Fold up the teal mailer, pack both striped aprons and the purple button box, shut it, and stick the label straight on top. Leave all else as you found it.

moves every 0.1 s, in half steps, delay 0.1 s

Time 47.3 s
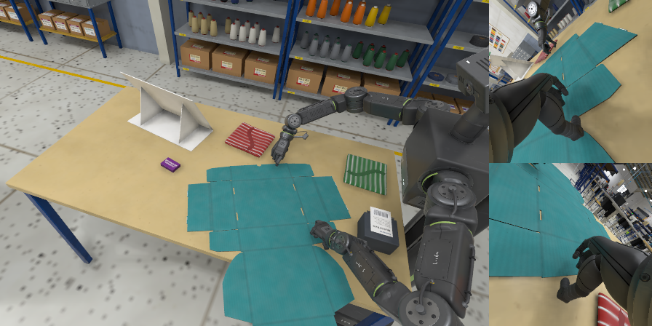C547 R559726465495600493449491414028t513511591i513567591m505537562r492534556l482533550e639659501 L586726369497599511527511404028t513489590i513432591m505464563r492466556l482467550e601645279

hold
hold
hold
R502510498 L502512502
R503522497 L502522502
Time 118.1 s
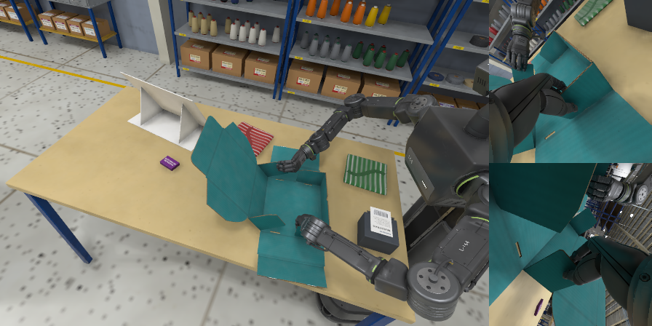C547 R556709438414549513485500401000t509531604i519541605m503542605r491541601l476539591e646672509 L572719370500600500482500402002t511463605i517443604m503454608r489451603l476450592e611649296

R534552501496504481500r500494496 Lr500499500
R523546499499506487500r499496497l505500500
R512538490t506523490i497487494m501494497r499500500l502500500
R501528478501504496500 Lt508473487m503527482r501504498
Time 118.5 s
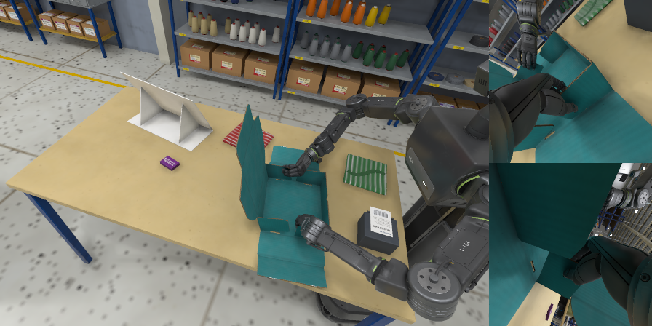C547 R561714437417554514484500401000t510533603i518544606m503543605r490543601l473540592e648674509 L572719370500600500482500402002t512463605i517443604m503454608r489450603l476450592e611649296

R496522472500502498500
R494518472500502500500t506520491i502484493l507499500
R495518476500500502500 Lt508472486m503527481r500504499
R496518483501500504500
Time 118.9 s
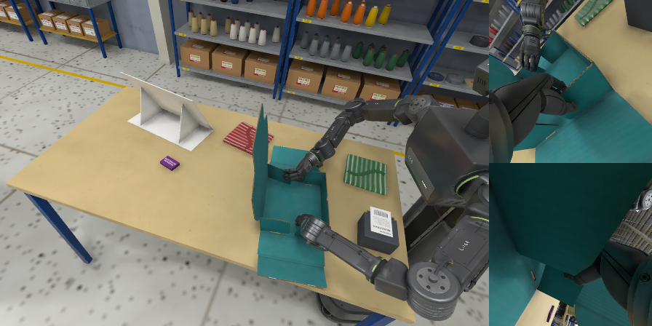C547 R561716433416553515482500402000t509532604i515543606m504542605r490542601l475541592e647678505 L572719370500600500482500402003t512463605i517443604m503454608r490452602l476450592e611649296

R498518489t506523490m500497498
Rl502498499 Lr500501499
R500512498500498500500l500498499
R500508498
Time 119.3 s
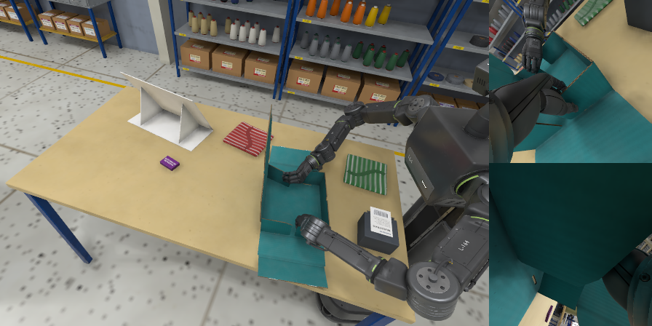C547 R561717432415551516482500402000t508531604i516543606m504542604r490542601l475540592e648680504 L572719370500600500482500402003t512464605i517443604m503454608r489452602l476450592e611649296

Lr500503499
Rt507523490l499499500
hold
R498508498 L500506500r501502500
R498510498 L500504500
R498512498l498498499 L500502500r500501500
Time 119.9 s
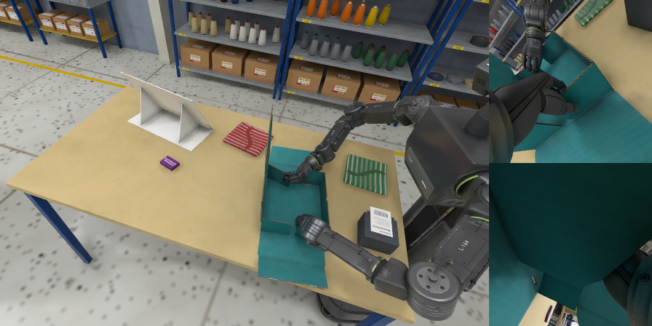C547 R560718432415550516482500402000t508531604i516543606m504542604r490542601l475541592e648681504 L572719370500600500482500402003t512464605i517443604m503454608r490452602l476450592e611649296

R500516500 L500500500r500499500
R500516500 L500498500
R500516500l497499500 L500496502
R500514500l502498500 L500494502t507473487m503526482r500504498
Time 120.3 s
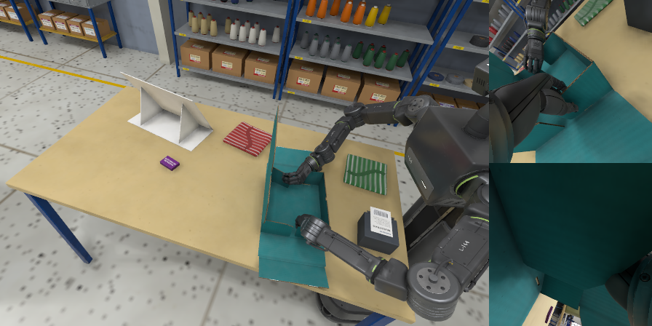C547 R560719432415551515482500402000t508532603i516544606m504542605r490542601l475542592e648681503 L572719369501600500482500402003t513463605i517443604m503454608r490451603l476450592e611649296

hold
Lt507472486m503527481
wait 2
L500496502t504484494m502516492r500501500
Rm499497499l499499499 L500494502t500498499m500502499r500501500
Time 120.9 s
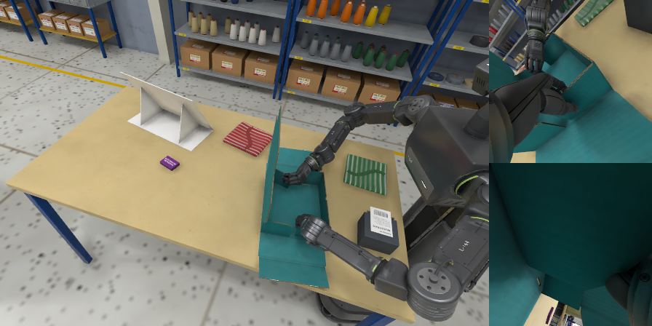C547 R560719432415551515482500402000t508532603i516544606m504542604r490542601l476540592e648681503 L572719369501600500482500402003t512464605i517443604m502454608r489453602l476450592e611648296

L500486502t500501500i500499500m501499500r500499500l500499500e498486500
L500474500t500501499i500498500m501498499r500498500l500498500
Rm500499499l499500500 L499442494500498502500t500501499i500497500m501498499r500497500l500497500
L496416481502494500500t500502499i500497500m500498499r500497500l500496500
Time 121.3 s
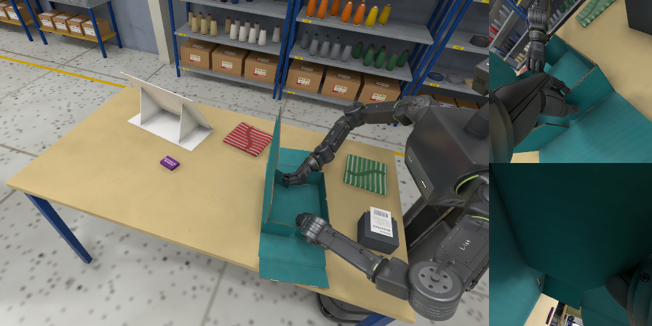C547 R560719432416551515482500402000t508532603i516544606m503542605r490542601l475541592e648680503 L572715370500600500483500402008t512467605i517441604m503452608r489451602l476448592e611646295

L487416448504488501500t500511500i500491501m501491499r500492500l500493500
Rl502498500 L478434413506480499500t500516500i500486501m500484499r500489500l500489500
L471456381508474500500t500519500i500483501m500482499r500485500l500487500e559484439
L465470363511470498500t500518500i500482500m500484499r500484500l500484500e564490441
